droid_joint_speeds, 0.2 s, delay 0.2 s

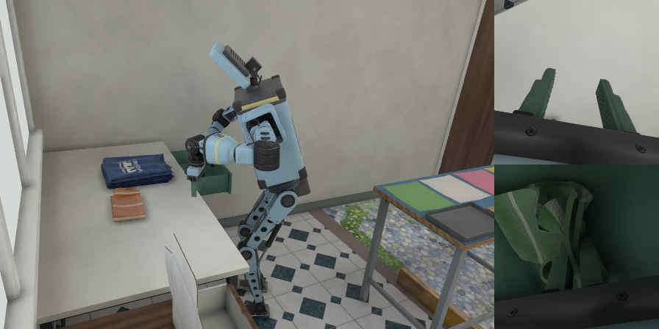R joints 70 42 -102 101 26 -90 54, 398 -323 692, 25 -54 -80, -33 73 -59, 10. L joints 82 98 -66 131 90 -85 24, 308 442 982, 1 1 -100, 17 99 1, 49. Torso joints 459. Base. Camera 144 1921 1769, -3 -91 -40, -100 0 6

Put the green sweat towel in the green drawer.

[0.00, 0.00, 0.00, 0.00, 0.00, 0.00, 0.00, 0.94, 0.00, 0.00, 0.00, 0.00, 0.00, 0.00, 0.00, 0.55, 0.000, 0.000, 0.000, 0.00]
